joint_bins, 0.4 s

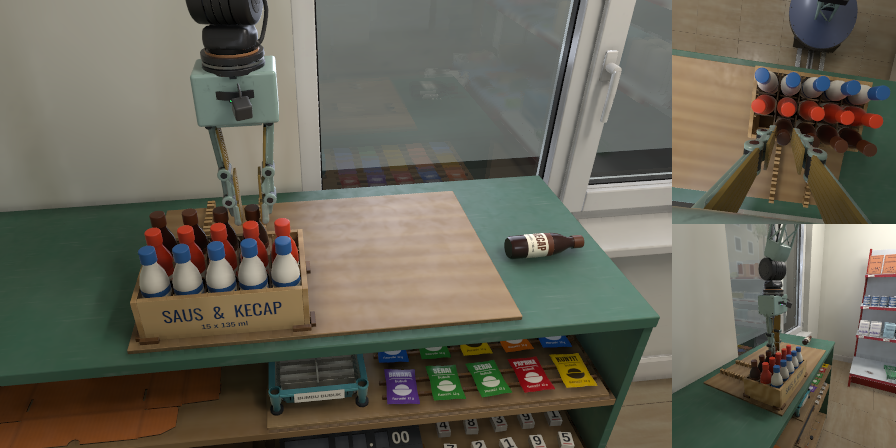R joints 15 44 111 0 25 -15, 725 -186 163, 0 0 -100, 0 100 0, 31. Torso joints 225. Base. Camera -77 -256 647, 83 -7 -55, -10 -99 -2

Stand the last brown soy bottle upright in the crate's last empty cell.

128 123 128 128 133 128 56 128 128 128 128
